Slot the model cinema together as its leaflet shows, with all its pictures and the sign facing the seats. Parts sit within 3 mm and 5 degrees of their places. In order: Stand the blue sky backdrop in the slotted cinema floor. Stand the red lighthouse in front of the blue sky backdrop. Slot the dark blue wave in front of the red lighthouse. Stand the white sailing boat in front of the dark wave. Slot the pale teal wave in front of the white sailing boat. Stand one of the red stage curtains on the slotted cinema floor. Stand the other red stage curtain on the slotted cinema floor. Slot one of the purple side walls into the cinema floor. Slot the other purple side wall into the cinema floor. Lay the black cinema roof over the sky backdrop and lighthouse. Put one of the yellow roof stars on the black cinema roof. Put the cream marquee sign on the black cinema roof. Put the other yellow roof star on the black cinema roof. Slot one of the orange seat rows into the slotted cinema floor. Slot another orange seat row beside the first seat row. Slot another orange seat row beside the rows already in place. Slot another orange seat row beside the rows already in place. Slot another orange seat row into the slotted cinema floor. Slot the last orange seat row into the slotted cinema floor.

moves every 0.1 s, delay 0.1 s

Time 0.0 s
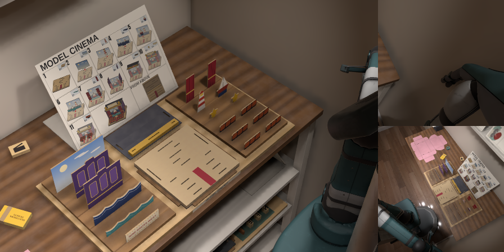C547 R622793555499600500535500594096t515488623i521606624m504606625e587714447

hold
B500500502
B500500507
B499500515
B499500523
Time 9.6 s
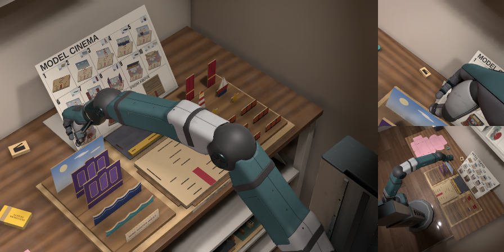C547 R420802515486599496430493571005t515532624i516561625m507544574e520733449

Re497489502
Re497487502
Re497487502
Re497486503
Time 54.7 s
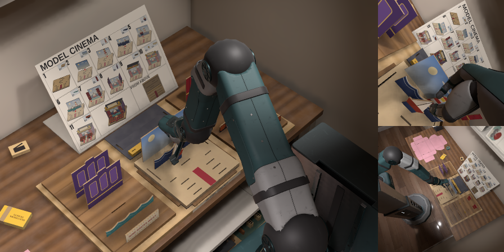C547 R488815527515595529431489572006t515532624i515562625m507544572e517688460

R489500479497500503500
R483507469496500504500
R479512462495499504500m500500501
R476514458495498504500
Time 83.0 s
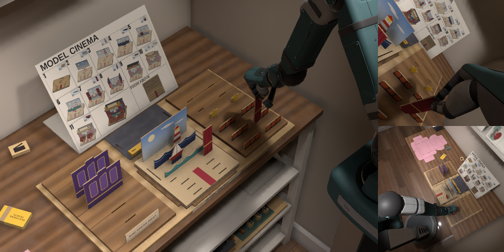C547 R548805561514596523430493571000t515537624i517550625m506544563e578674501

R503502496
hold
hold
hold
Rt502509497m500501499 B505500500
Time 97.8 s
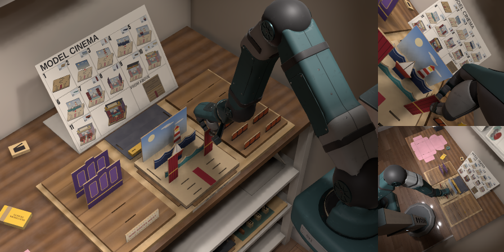C547 R511815536509598519428493569002t515534624i516558625m507544564e546682484

Rm500500507
R500496500
R500488500
R500481500m500500502
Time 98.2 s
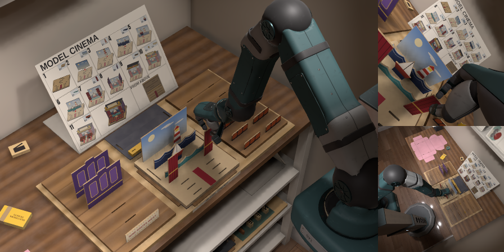C547 R511814536509598519428493569006t515532624i515562625m507544571e546682484

R500479500m500500502
R500484500
R500492500m499500502
hold
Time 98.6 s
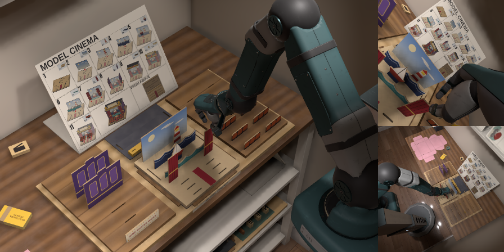C547 R511807536508598519428493569006t515532624i515561625m507544573e548676480

hold
Ri500501500
Rt500496501i500507501m500500504
Rt500483503i499521503m499504521
Rt500467501i501532501m498525542
Rt500462498i503535498m499548544
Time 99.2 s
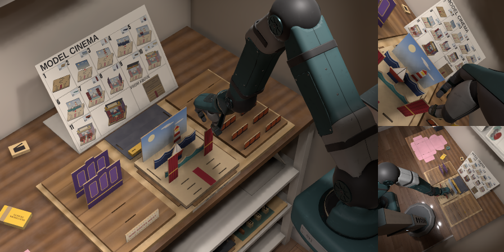C547 R511807536509598519428493569014t515527625i515569627m506543581e548676480

Rt500472497i503525496m499557529
Rt500485497i502513497
Ri503504499m500520501
Ri503501500m500507499
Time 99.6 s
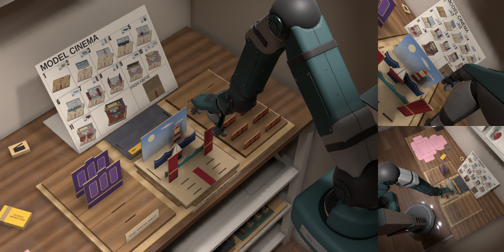C547 R511807536509598519428493569096t515489623i518605624m504602626e548676480

R500500501500501500500t500506501i502495501m500495499
R497499503499504504500t500511501i501488501m500489499
R494499506498508507500t500515501i500486501m500488500
R492498509498511510500t500512500i500489500m500487500
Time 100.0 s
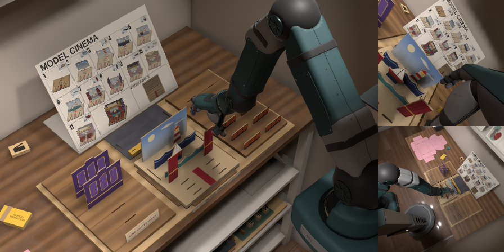C547 R510807537507598518430492571090t515494624i521599626m504599625e548676480

R490498511498513513500t500511500i500489500m500487501
R490498511497513514500t500512500i500489500m500488500
R490498511497513514500t500513500i500489500m500488500
R490498511497513514500t500511500i500489500m500488500
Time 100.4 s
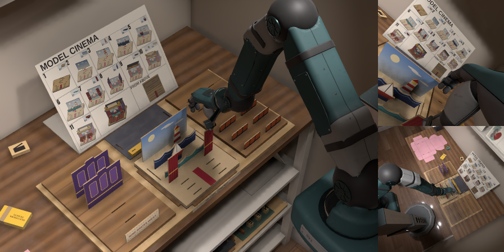C547 R506806541493599514445484582060t515509625i521584626m504584626e547678482

R490498511497512514500t500509500i500488500m500488500
R490498511497512514500t500509500i500487500m500488500
R490498511497512515500t500510500i500492500m500494500
R490499510497512515500t500509500i500493500m500494500
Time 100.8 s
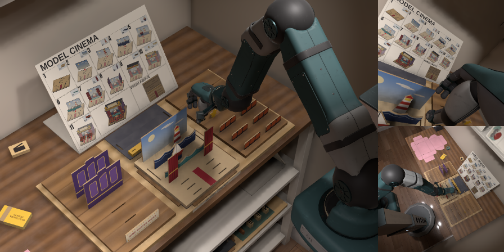C547 R501805545476596512464480591033t515521625i521570626m504569626e546681484

R490499511497511515500t500502499i500496499m500498499
R490499511496511515500t501505498i500493498m500495499
R490499511496511516500t500501500i500498500m500499500
R489499510496511516500t500505500i500497500m500499500
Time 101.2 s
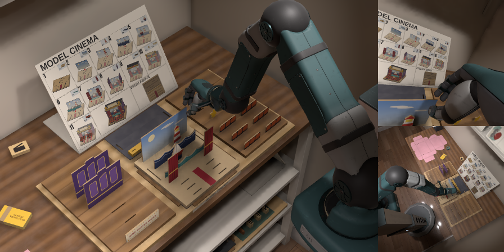C547 R495804550455589513487480597017t515530623i521561624m504563625e545685486

R490500510496510516500t500506499i500497499m500499499
R490499511496510516500t500500501i500502500m500501500
R490500510496509516500t500498501m500501501
R489500510496509516500m500501501
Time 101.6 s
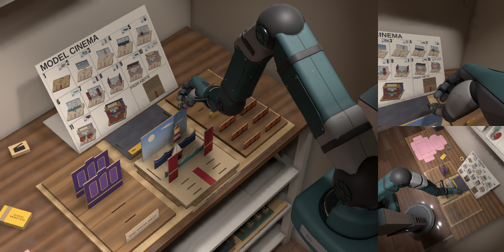C547 R491804554440579515504484599011t515534623i521559624m504562624e543688488

R490500510496509516500t500499500
R491500510496508515500
R493500508497506512500
R496500504498503507500
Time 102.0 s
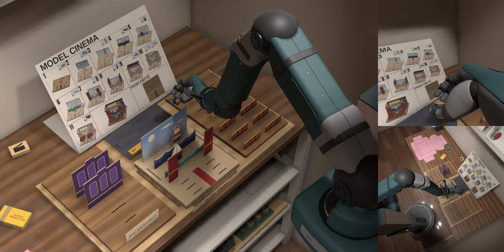C547 R486803558426565519518493598017t515531624i521562625m504563625e541693490

hold
R500499500
hold
B500500501
B497500507
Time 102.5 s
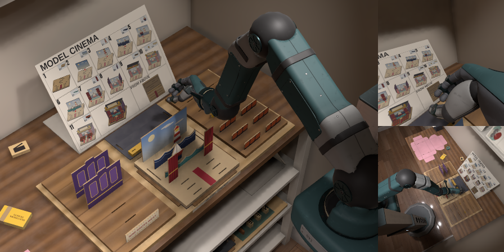C547 R484803559423560520521496598017t515531624i521562625m504563625e541695491

B492500518
B487500532
R500500500 B482499544
B477499556
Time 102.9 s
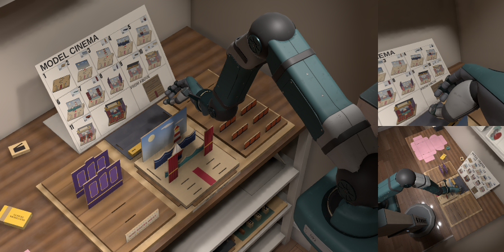C547 R480803555422560515515496599017t515531624i521562625m504563625e540695489

B473498564
B471498571
R500500500 B469498576
R499500499 B467498579
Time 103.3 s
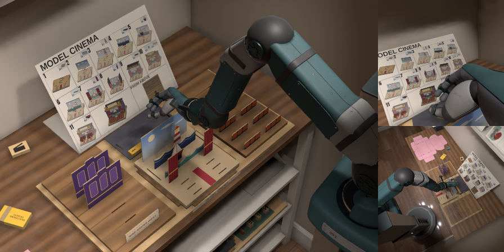C547 R469803541420560502499496600017t515531624i521562625m504563625e539695487

B467497580
B468498578
B470498573
B472498566
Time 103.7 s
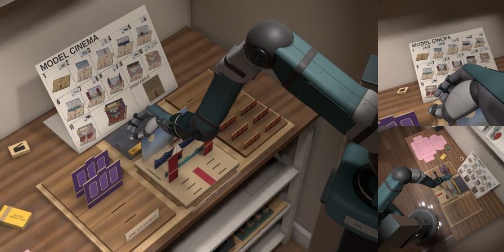C547 R457803520422560483476496597017t515531624i521562625m504563625e538695483

R500500500 B476498558
B481499546
R500500500 B486499534
B491499521
